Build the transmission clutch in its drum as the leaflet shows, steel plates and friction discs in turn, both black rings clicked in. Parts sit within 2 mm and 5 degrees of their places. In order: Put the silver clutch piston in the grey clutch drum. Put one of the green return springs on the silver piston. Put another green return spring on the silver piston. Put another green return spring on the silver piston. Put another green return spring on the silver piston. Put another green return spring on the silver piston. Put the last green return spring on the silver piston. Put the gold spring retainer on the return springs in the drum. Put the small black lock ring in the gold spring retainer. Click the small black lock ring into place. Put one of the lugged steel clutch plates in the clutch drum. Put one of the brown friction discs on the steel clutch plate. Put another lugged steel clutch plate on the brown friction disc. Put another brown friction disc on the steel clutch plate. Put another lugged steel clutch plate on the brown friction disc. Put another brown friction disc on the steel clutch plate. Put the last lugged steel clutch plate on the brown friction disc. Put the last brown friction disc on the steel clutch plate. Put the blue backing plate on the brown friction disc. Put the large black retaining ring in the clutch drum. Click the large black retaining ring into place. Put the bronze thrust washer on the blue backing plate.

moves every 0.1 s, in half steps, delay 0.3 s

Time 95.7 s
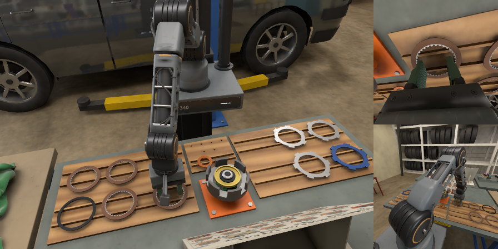C539 R482661370500600500402500479045e491550428

R500500500
hold
hold
hold
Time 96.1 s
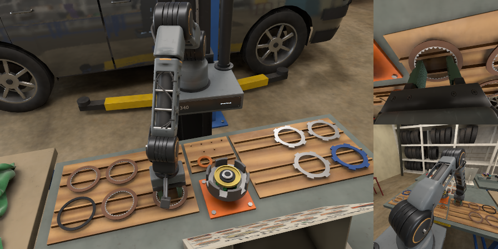C539 R482663369500600500402500479047e491551427

hold
R500484500
R500468500
R500452500
R500440500
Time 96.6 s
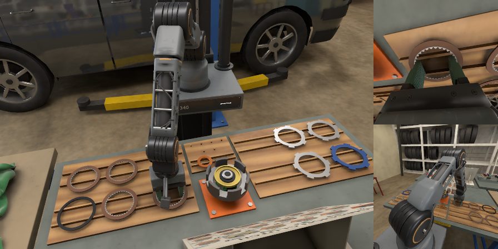C539 R482662369500600500402500479054e492550428

R504422501
R513414501
R538424502
R566446500
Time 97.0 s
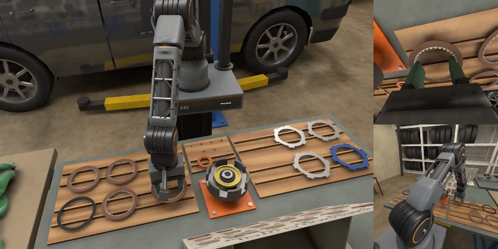C539 R483648369500600500402500479054e493543434

R585472500
R594492501
R596500501
R596502501
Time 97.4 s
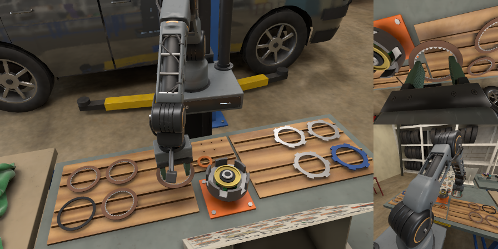C539 R493636370500600500402500479054e499537439

R591510500
R583514500
R560516500
R535514501
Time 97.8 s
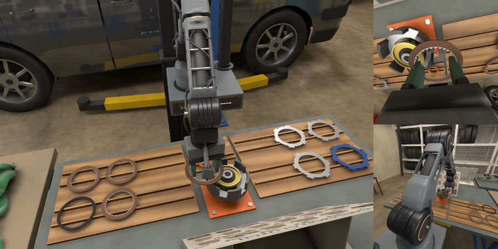C539 R514636370499600500402499479054e508537439

R515508500
R504502501
hold
hold
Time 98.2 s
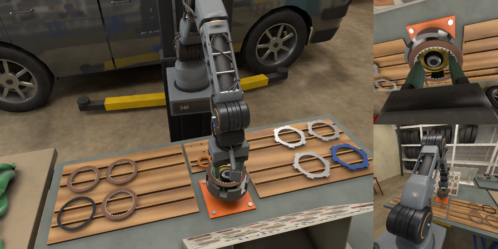C539 R525639370499600500402499479054e512539438

R499504498
R499508498
R500510500
R498510501
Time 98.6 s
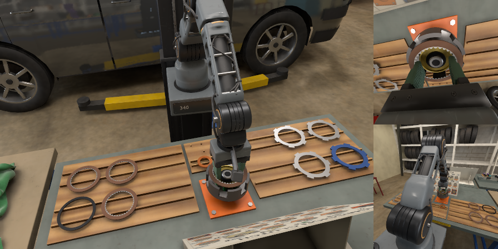C539 R526640370500600500402500479054e512539437

R498510501
R500508500
R500504500
hold
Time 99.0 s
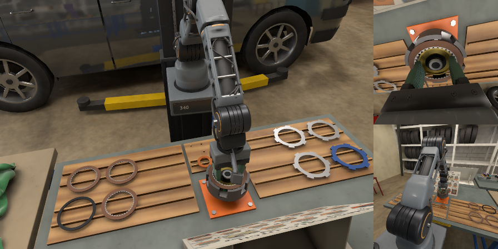C539 R525642370500600500402500479054e513540436

R500500500
hold
R500500500500500500492
hold
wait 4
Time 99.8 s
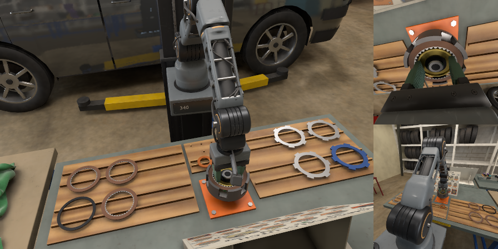C539 R525643370500600500402500479054e513541436

hold
hold
R500494500
R500486500
R500478500
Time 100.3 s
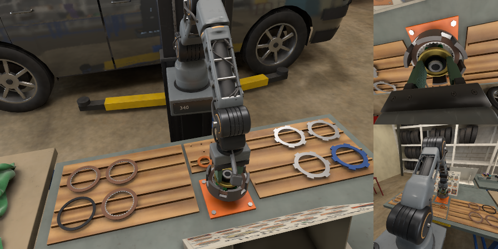C539 R525643370500600500402500479046e513541436

R504476501500500500503
R523478508
R548480516500502500500
R577488524500504500500
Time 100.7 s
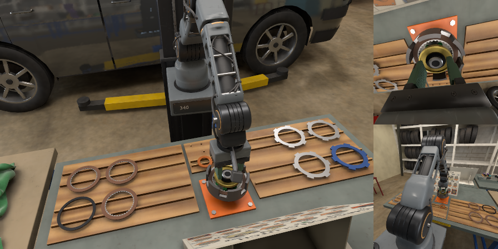C539 R526639370500600500402500479046e512539438

R595498530
R602502532500504500500
R603506534
R603516534501504498500
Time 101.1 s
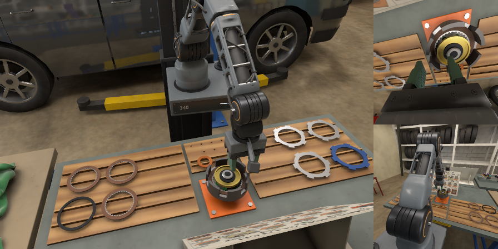C539 R544636376499600500402499481049e519537441

R600528531501504498500
R597538529499504498500
R593546530
R593550530500504500500
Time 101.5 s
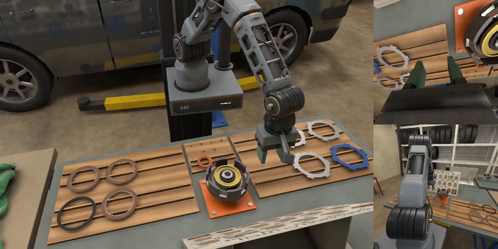C539 R564640383500600500401500484049e530540443

R591550529
R588550528499504498500
R584546527
R566536521499502498500
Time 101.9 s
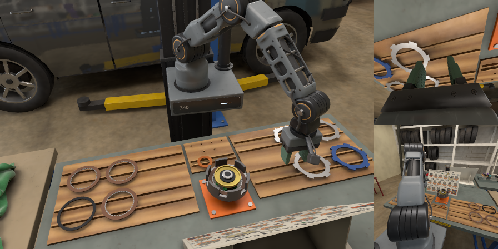C539 R584650389499600500401499487049e542549442

R541522514499502498500
R518510505
hold
hold
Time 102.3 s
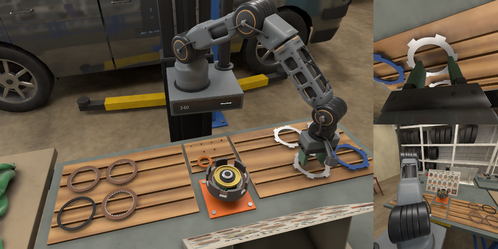C539 R598658394500600500401500489049e550557443

hold
hold
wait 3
R502510499
R502520499501500502500
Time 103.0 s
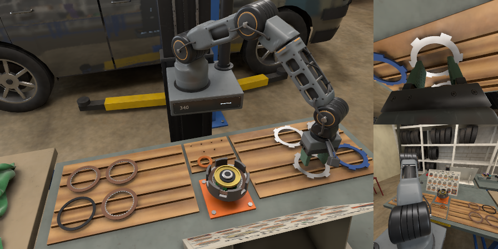C539 R599658394500600500401500489049e550557443

R502522499
R502514499500500500510
R500508500
hold
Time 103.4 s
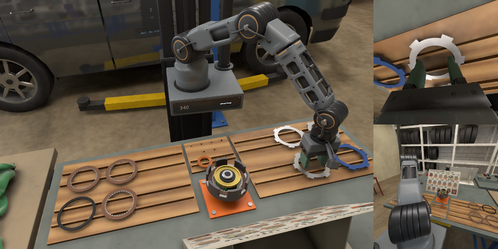C539 R599662394500600500401500489049e552560442

hold
hold
hold
hold
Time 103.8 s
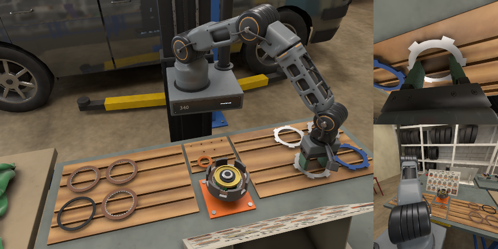C539 R599663394500600500401500489056e552560442

hold
R498486501
R494470500
R473460491
R450460483500498500500
R427456476
R416448473500496500500
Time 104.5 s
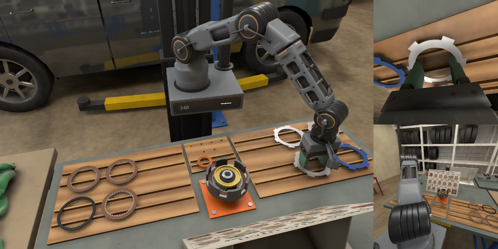C539 R598658394500600500401500489056e549556443

R411444470500496500500
R409446471500496500500
R407450472501496502500
R407454472501496502500
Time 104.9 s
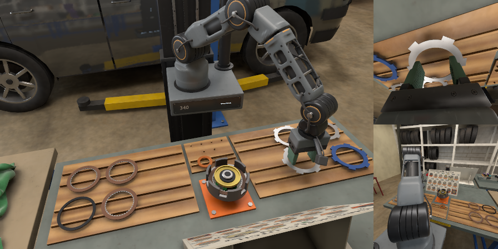C539 R582648389500600500401500487056e538546443

R400466469
R397478466500496500500
R397490466
R398500468501496502500
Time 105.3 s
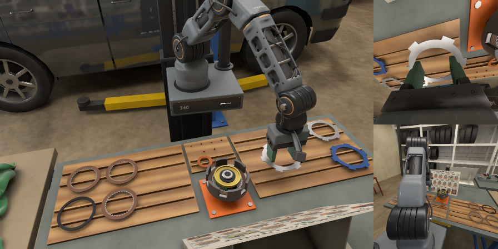C539 R562637382500600500401500484056e527538443

R400506467501496502500
R407512470
R430516478498498501500
R459516486498496501500
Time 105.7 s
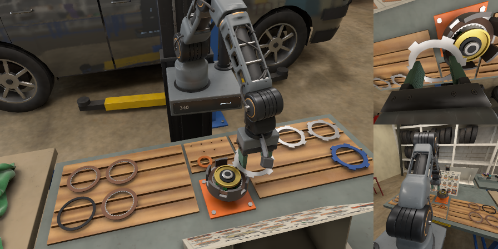C539 R539636375500600500402500481056e517537440

R482510495
hold
hold
hold
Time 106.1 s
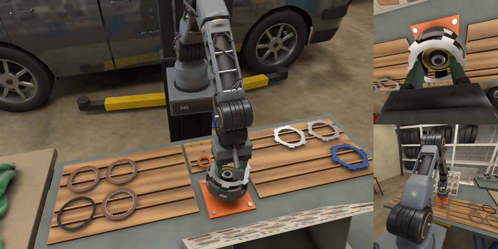C539 R526639370500600500402500479056e512539438

hold
R499504498
R499508498
R499510498
R500510500
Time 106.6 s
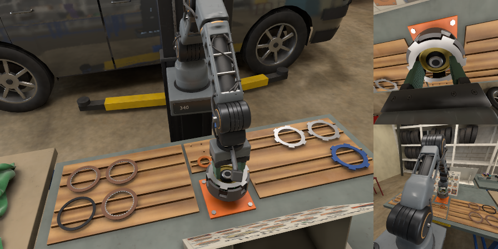C539 R525640370500600500402500479056e512539437

R500510500
R500508500
R500504500
hold
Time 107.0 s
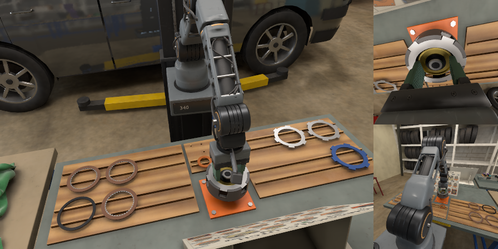C539 R525642370500600500402500479056e512540436

hold
R500500500500502500492
hold
hold
hold
